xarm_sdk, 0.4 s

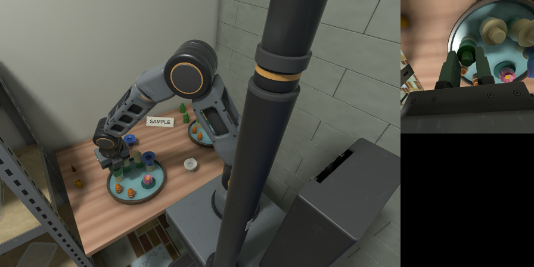R 416 257 97, 25 0 -97, 0 -100 0, 26. Base. Camera -175 357 704, 59 -48 -65, -61 -79 4
arm.set_servo_cartesian([415.5, 257.1, 96.9, 179.9, -14.7, 0.1])
arm.set_gripper_position(236)
base.move(0.0, 0.0, 0.0)

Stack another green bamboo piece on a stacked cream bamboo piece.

arm.set_servo_cartesian([415.7, 256.2, 113.2, 179.8, -14.5, 0.1])
